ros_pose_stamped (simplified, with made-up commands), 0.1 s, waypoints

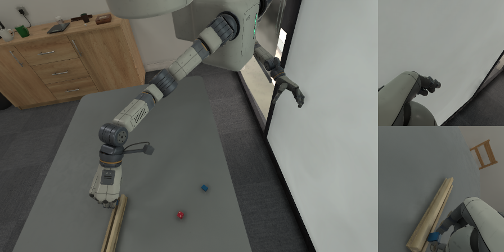R 40 -798 794, -27 -22 -94, 62 -78 0, 2, tips 15 35 125, 15 61 126, 6 44 67, -10 40 59, -21 40 53. L 318 19 690, 20 -76 -62, -97 -25 -1, 96, tips 15 12 123, 21 -106 124, 4 -106 125, -13 -107 122, -28 -104 102. Camera 439 -810 1365, -48 49 -72, 79 59 -13
right_pose: {position: {x: 0.0403, y: -0.7977, z: 0.7941}, orientation: {x: 0.930, y: 0.324, z: -0.165, w: 0.060}}
right_gripper: {position: 0.0022}
right_thumb: {thumb_x: 0.0150, thumb_y: 0.0351, thumb_z: 0.1247}
right_index: {index_x: 0.0154, index_y: 0.0606, index_z: 0.1260}
right_middle: {middle_x: 0.0065, middle_y: 0.0439, middle_z: 0.0668}
right_ring: {ring_x: -0.0097, ring_y: 0.0402, ring_z: 0.0591}
right_little: {little_x: -0.0210, little_y: 0.0397, little_z: 0.0534}
left_pose: {position: {x: 0.3182, y: 0.0187, z: 0.6897}, orientation: {x: 0.711, y: -0.552, z: 0.346, w: 0.263}}
left_gripper: {position: 0.0960}
left_thumb: {thumb_x: 0.0150, thumb_y: 0.0120, thumb_z: 0.1231}
left_index: {index_x: 0.0211, index_y: -0.1056, index_z: 0.1242}
left_middle: {middle_x: 0.0040, middle_y: -0.1062, middle_z: 0.1253}
left_ring: {ring_x: -0.0126, ring_y: -0.1069, ring_z: 0.1215}
left_little: {little_x: -0.0282, little_y: -0.1044, little_z: 0.1022}

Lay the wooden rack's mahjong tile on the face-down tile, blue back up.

right_pose: {position: {x: 0.0406, y: -0.7949, z: 0.8181}, orientation: {x: 0.946, y: 0.296, z: -0.120, w: 0.058}}
right_gripper: {position: 0.0000}
right_thumb: {thumb_x: 0.0160, thumb_y: 0.0413, thumb_z: 0.1235}
right_index: {index_x: 0.0164, index_y: 0.0537, index_z: 0.1243}
right_middle: {middle_x: 0.0065, middle_y: 0.0439, middle_z: 0.0676}
right_ring: {ring_x: -0.0096, ring_y: 0.0414, ring_z: 0.0599}
right_little: {little_x: -0.0209, little_y: 0.0407, little_z: 0.0537}
left_pose: {position: {x: 0.3182, y: 0.0188, z: 0.6895}, orientation: {x: 0.711, y: -0.552, z: 0.346, w: 0.263}}
